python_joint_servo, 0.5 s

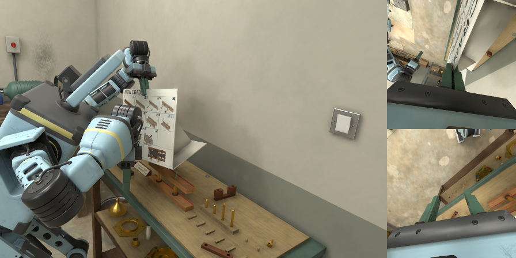R joints 138 68 -74 129 115 -109 66, 358 -301 1037, 0 0 -100, 1 100 0, 57. L joints 151 40 -67 100 125 -90 18, 418 101 1239, 15 -53 -83, 86 48 -15, 3. Torso joints 350. Base. Camera 393 -1153 1487, 18 94 -30, 98 -17 7
right.servo_j([2.400, 1.193, -1.298, 2.247, 2.010, -1.906, 1.155])
right.gripper.move(0.057)
left.servo_j([2.629, 0.698, -1.163, 1.748, 2.175, -1.575, 0.311])
left.gripper.move(0.003)
torso.move(0.350)
base.move(0.000, 0.000, 0.000)

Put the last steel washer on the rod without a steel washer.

left.servo_j([2.629, 0.700, -1.161, 1.749, 2.174, -1.573, 0.311])
left.gripper.move(0.000)
base.move(0.000, 0.000, 0.241)
